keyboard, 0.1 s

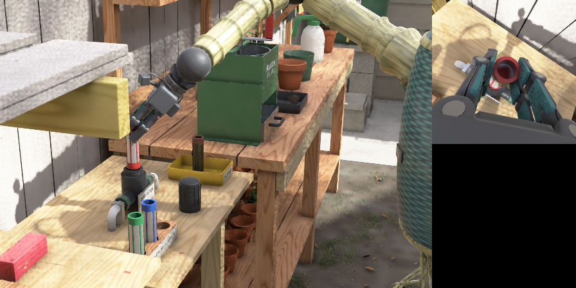R -209 510 1534, -68 73 0, 0 0 100, 33. Camera 731, 0 34 94, 100 -1 0

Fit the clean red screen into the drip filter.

> f2 x3
